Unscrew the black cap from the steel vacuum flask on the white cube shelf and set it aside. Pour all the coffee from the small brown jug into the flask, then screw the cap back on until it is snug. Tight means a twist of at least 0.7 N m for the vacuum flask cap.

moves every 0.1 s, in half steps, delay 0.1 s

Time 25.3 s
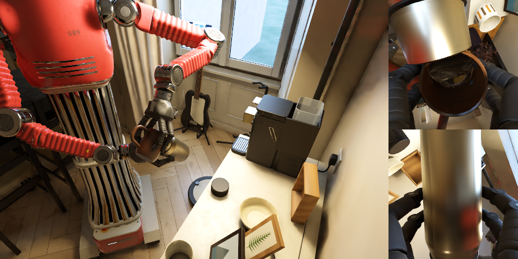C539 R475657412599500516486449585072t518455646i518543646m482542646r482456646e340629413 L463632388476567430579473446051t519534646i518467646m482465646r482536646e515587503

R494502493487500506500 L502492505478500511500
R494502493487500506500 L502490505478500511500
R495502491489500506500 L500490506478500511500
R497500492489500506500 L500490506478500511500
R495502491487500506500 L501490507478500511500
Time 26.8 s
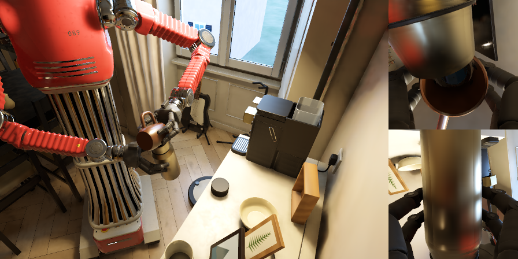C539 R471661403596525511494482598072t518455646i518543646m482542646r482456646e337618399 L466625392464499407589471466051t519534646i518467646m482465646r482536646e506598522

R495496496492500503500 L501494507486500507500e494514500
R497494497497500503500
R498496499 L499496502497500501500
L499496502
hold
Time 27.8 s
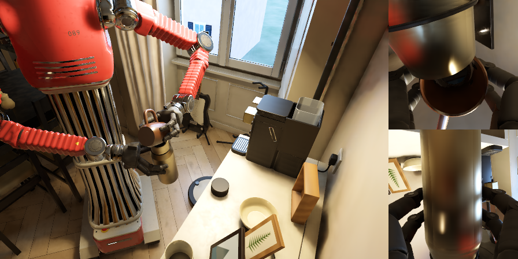C539 R470662402596528509494487599072t518455646i518543646m482542646r482456646e337616397 L466624393464489407591472468051t519534646i518467646m482465646r482536646e505600522

hold
hold
hold
hold
hold
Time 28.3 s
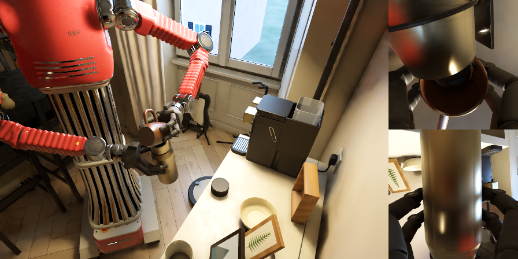C539 R470662402596528509494487599072t518455646i518543646m482542646r482456646e337616397 L466624393464489407591472468051t519534646i518467646m482465646r482536646e505600522

hold
hold
hold
hold
hold
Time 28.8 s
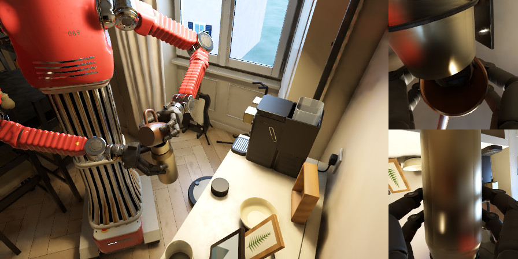C539 R470662402596528509494487599072t518455646i518543646m482542646r482456646e337616397 L466624393464489407591472468051t519534646i518467646m482465646r482536646e505600522

hold
hold
hold
hold
hold
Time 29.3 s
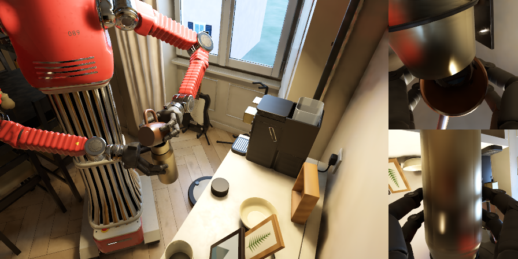C539 R470662402596528509494487599072t518455646i518543646m482542646r482456646e337616397 L466624393464489407591472468051t519534646i518467646m482465646r482536646e505600522

hold
hold
hold
L498496499506500496500
L495496496514500493500
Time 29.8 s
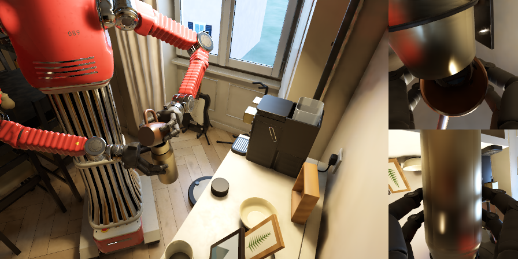C539 R470662402596528509494487599072t518455646i518543646m482542646r482456646e337616397 L466625393464490407591472468051t519534646i518467646m482465646r482536646e505599522

L494494489527500485500
R499496502498500499500 L491494486540500481500
L488494482548500476500
R501496503 L487494480552500473500e524478462
R505498504497500501500 L490492481549500474500e523484447
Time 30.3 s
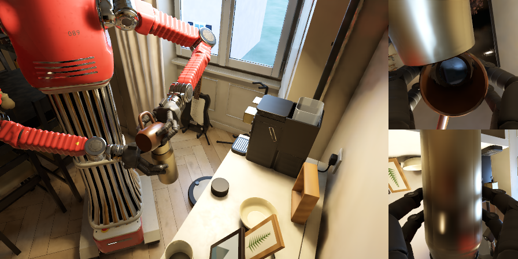C539 R470662402596528509494488599072t518455646i518543646m482542646r482456646e337617398 L464625390465525410586470459051t519534646i518467646m482465646r482536646e509593518

R509502506495500502500 L493494484543500478500e518494445
R512502509492500503500 L493494486540500481500
R515502512492500503500 L493494486538500481500
R517504511490500504500 L491494486538500481500
R517506511490500504500 L491492484540502480500
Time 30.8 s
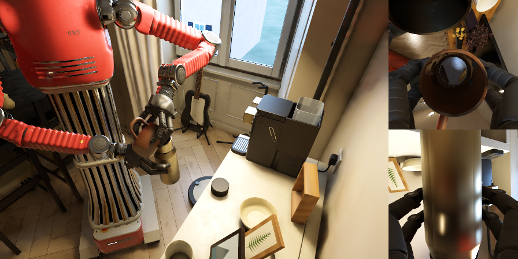C539 R473663404595531507494493600072t518455646i518543646m482542646r482456646e341616399 L462625385474562426580471448051t519534646i518467646m482465646r482536646e512596501

R515508510491500505500 L500492483543504478500
R512510509494500504500 L507492481544508477500
R508510507495500502500 L525496480543518474500
R502510505 L544500481538528474500
R500506504 L563510482536536474500
